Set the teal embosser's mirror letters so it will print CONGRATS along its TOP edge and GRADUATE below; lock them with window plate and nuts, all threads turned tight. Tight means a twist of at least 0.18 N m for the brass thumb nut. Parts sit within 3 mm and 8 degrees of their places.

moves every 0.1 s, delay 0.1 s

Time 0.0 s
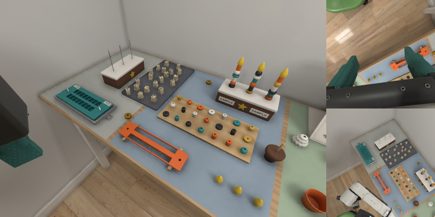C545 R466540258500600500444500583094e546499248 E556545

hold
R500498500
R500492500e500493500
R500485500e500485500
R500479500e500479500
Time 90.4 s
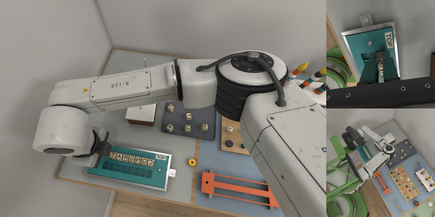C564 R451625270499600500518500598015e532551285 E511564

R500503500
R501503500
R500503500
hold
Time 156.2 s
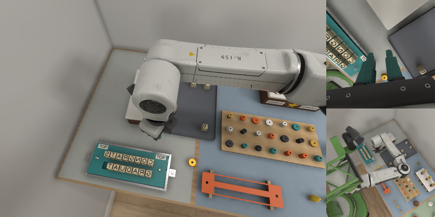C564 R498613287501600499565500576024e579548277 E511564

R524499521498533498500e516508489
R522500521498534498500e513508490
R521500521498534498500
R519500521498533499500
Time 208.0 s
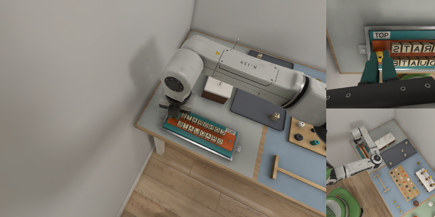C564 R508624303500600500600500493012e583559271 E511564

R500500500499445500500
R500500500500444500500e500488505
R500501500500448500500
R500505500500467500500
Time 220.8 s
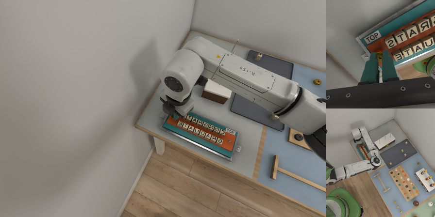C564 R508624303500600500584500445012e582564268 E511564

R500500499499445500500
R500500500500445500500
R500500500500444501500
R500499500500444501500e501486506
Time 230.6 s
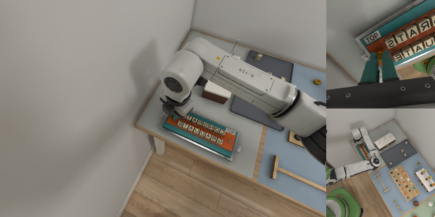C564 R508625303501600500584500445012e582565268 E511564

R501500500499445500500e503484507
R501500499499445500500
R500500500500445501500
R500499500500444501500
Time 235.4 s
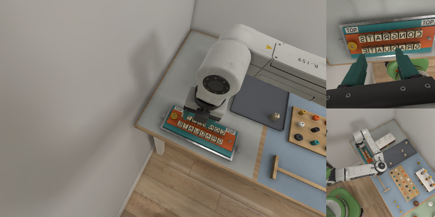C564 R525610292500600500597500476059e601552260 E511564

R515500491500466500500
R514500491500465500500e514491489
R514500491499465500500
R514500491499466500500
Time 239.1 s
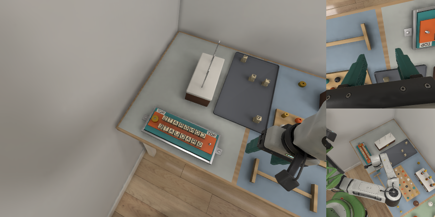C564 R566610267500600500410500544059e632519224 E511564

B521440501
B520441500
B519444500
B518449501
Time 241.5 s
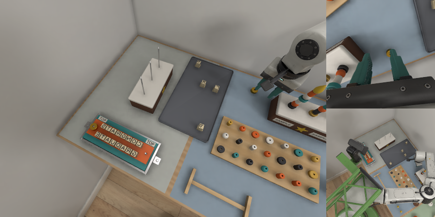C564 R589617327512599511432500573038e614529253 E511564

R507530519502505498500
R504525508502503498500
R501517503
R500509500
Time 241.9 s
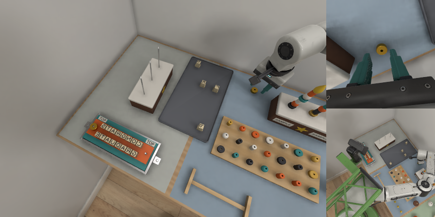C564 R593628334516598512437501578038e610536257 E511564

hold
hold
hold
R501505501500500500496
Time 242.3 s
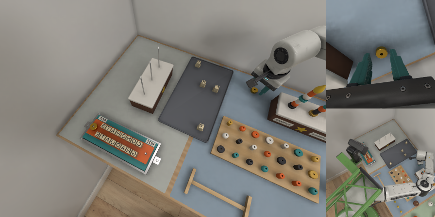C564 R592629334516598513437500578038e610537257 E511564

R501509502
R500511502
R499509501
hold
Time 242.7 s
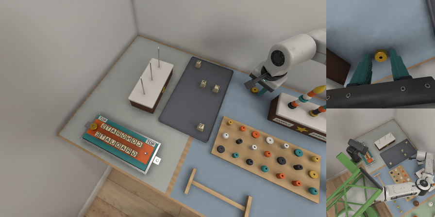C564 R593633335516598513437500578034e608540258 E511564

hold
hold
R500500500500500500478
hold
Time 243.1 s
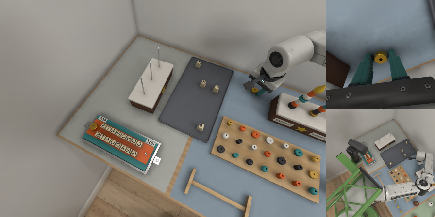C564 R593634335516598513437500578026e608540258 E511564

hold
hold
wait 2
R500489499
R499477499500499500500
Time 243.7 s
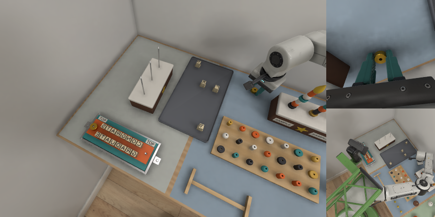C564 R592634335516598513437500578025e608539258 E511564

R494466496500494500500
R484462491500489500500
R469466483500483500500
R457476475500479500500
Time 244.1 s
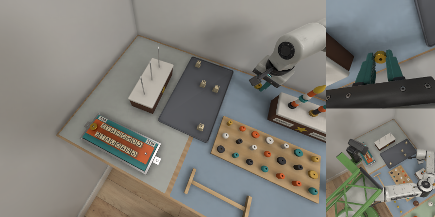C564 R588619333515598515429500570025e613528255 E511564

R449487470499475500500
R446494468499472501500e502493498
R444499468499470501500e498500502
R444500468500469500500
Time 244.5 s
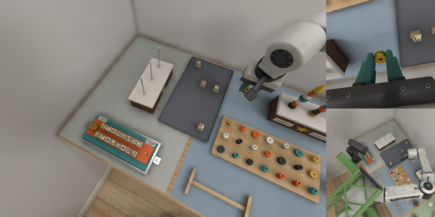C564 R566614320508598519408500538025e614524254 E511564

R444499469500467500500
R446500469500467500500
R447500469499467500500
R448500468499467501500
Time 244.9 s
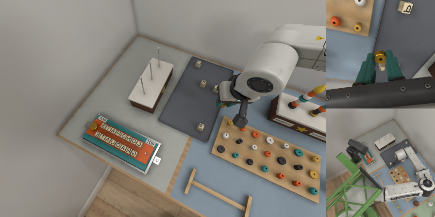C564 R543614307499598521400501491025e609523259 E511564

R448500468500468501500
R447499468500468500500
R445499467500468500500
R445500466500469500500
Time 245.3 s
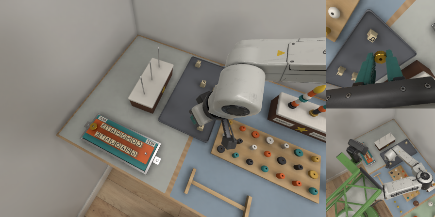C564 R520614293489598518416500445025e598523269 E511564

R445500466500471500500e462509527
R445500467499473500500
R449503468499477500500
R455507472500482500500
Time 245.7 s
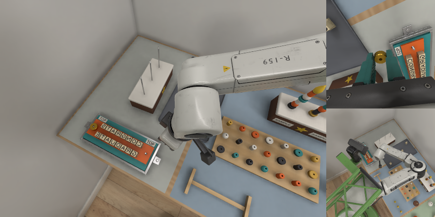C564 R496615279483598511446500416025e580527281 E511564

R466512479500487501500
R478517486500491501500
R490517493
R497513498500499500500
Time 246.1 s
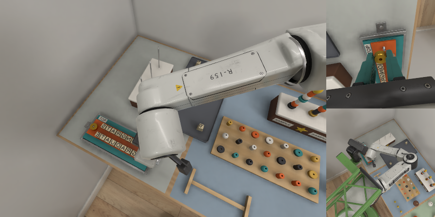C564 R484621271481598508462500408025e569533285 E511564

R499507499
hold
hold
hold
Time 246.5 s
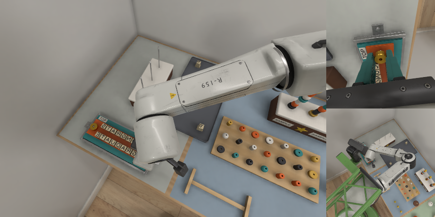C564 R483624270481598508462500408025e568534285 E511564

R500500501
R499501500
R499502500
R500502500
hold
R501501501
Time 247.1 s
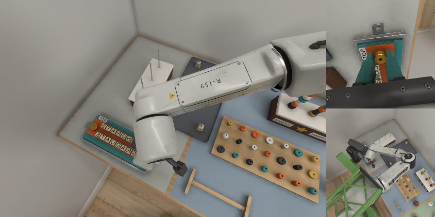C564 R483625270481598508462500408025e568534285 E511564

R500501501
hold
R499502500
hold
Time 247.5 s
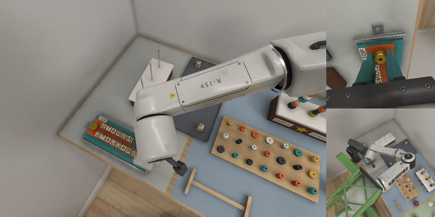C564 R483625270481598507462499408025e568535285 E511564

R501502500
R501501500
hold
R500501500
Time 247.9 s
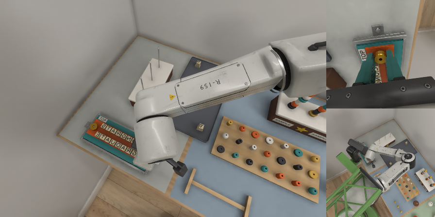C564 R483626270481598508462500408025e568535285 E511564

R500502500
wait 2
R500501501500500500510
R500501501500500500506
hold
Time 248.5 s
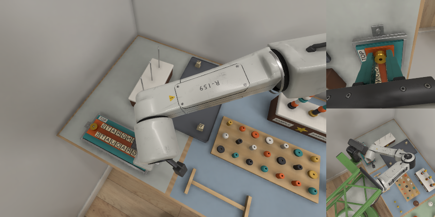C564 R483626270481598508462500408025e568535285 E511564

hold
R500499499500500499500
R500495499498500494500
R500492500496500490500
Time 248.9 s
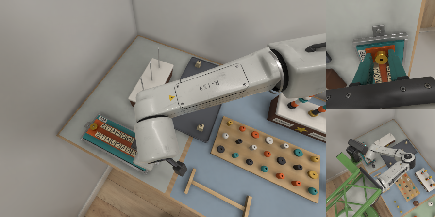C564 R483626270482598507462500408031e566534285 E511564

R500491501495500488500
R500492500495500488500
R500495499497499492500
R500498500499500497482
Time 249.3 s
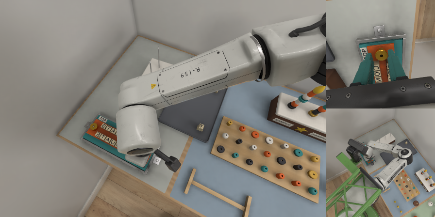C564 R483623271499600501462500408031e557530288 E511564

R501500500
hold
hold
hold
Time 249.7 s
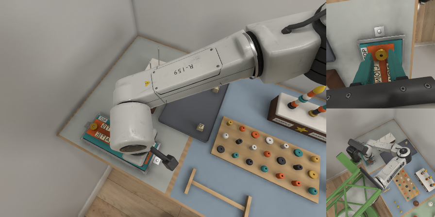C564 R483623271500600500462500408030e557530288 E511564

hold
hold
hold
R500501500
R500506500
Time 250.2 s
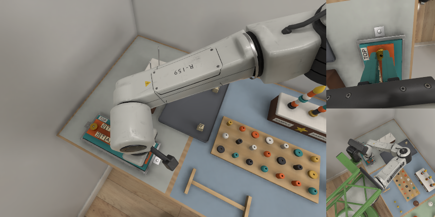C564 R483623271500600500462500408013e557531288 E511564

R500511500500504500500e501511499
R500509500500524500500e503517497
R500507500500547500500
R500508500500558500500
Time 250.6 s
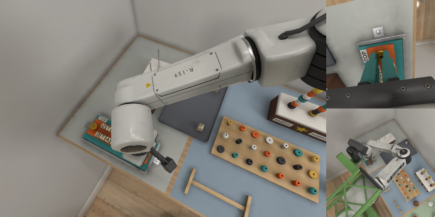C564 R483625271500600500441500419013e558536287 E511564

R499508500500561500500
R499508500500561500500
R499508500500561500500e507526493
R499508501500561500500e507527492
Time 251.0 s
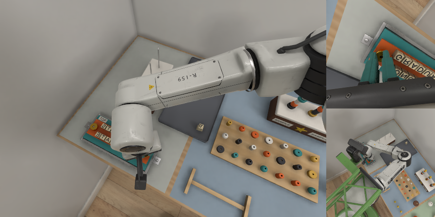C564 R483625270500600500400500494012e561543285 E511564

R499508501501562500500e507528491
R499508501501562500500
R499508502500561500500
R499508502500561500500
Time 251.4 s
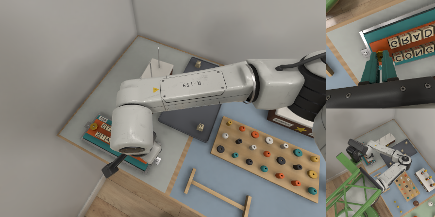C564 R483625270500600500433500574012e564552282 E511564

R499508502500561500500e505529487
R499508502501562500500e504531486
R499508502501562500500e503530485
R500508502500561500500e503530484
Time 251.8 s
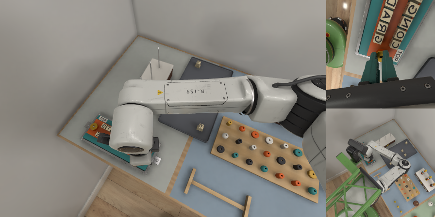C564 R483624270500600500515500599012e565563277 E511564

R500508502500561500500e502531482
R500508502500562500500e500531480
R500508502501562500500e499531479
R500508502501561500500e498532478
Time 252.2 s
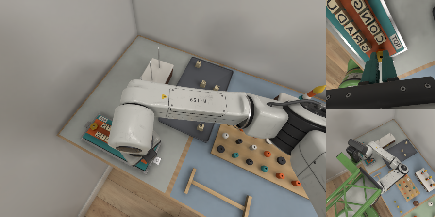C564 R483625270500600500586500550012e565575270 E511564

R501508502500561500500e496532476
R501508502500562500500e495532474
R501508501500562500500e493531473
R500508501500561500500e491531471
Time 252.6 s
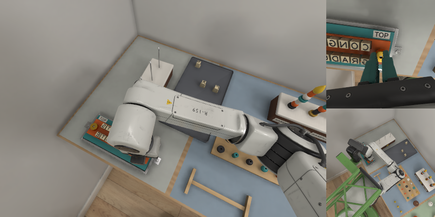C564 R483625271500600500593500464012e563587260 E511564

R500508501500557500500
R500508501500537500500
R500508500500515500500
hold
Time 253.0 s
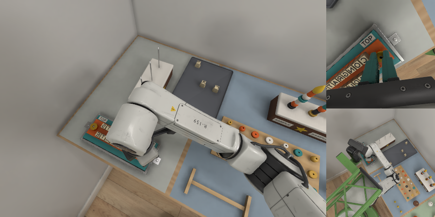C564 R483625271500600500553500415013e560594254 E511564

hold
R500503500
R501499500500497500500e505491509
R500498500500480500500e510480520
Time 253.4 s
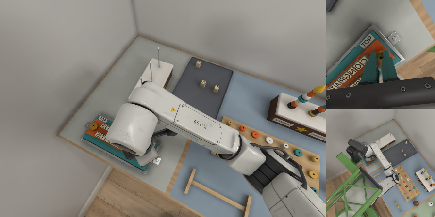C564 R483624270500600500553500415013e560592255 E511564

R500498500500461500500
R500499500500450500500
R500499500500446500500
R500499500500444500500
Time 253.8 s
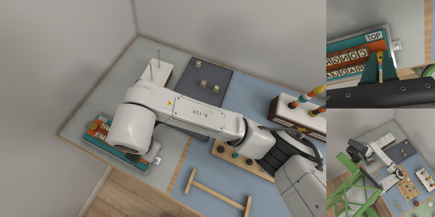C564 R483624270500600500594500467013e564581265 E511564

R500500500500443500500e506475518
R500500500499443500500
R500500500499443500500
R500499500500443501500
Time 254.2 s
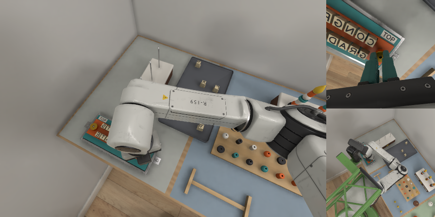C564 R483624271501600500587499548013e566570273 E511564

R500500500500444501500e501476513
R500500500500444500500
R500500500500443500500e498478511
R500499500500443500500
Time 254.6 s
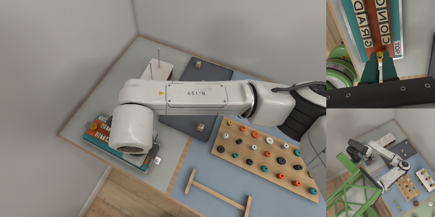C564 R483624271500600501523499597013e565559279 E511564

R500499500499443500500
R500500500499443500500
R500500500500443500500e496480508
R500500500500443500500
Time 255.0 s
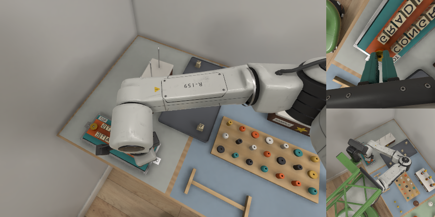C564 R483624271500600500442500582013e563549283 E511564

R500500500500443500500
R500500499500444500500e496483506
R500499499500444500500
R500499500500443500500
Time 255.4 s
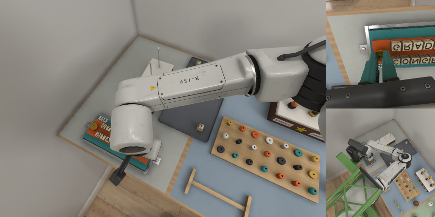C564 R483624270500600500401500512013e561541285 E511564

R500500500500443500500
R500500500499443500500e496488503
R501500500500443500500
R500500500500443500500
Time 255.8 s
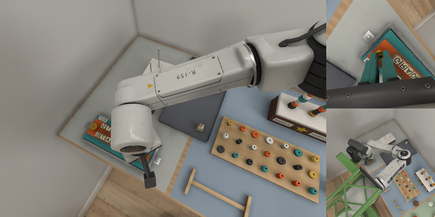C564 R483624271500600500425500434013e559535287 E511564

R500500499500444499500
R500503500500460500500
R500508500500483500500
R500508500500513500500
